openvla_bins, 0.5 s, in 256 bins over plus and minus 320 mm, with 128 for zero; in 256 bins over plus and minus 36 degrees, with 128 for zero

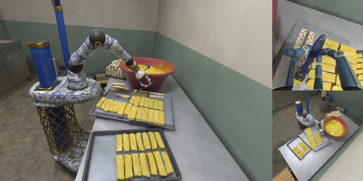R 109 -49 1107, 65 72 22, -29 51 -81, 16, tips 0 -26 147, 7 9 142, -7 9 141. Base. Camera 1489, 7 -88 -47

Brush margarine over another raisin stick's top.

153 130 127 128 121 122 1 128 128 128 128 128 128 128 128 128 128 128 128
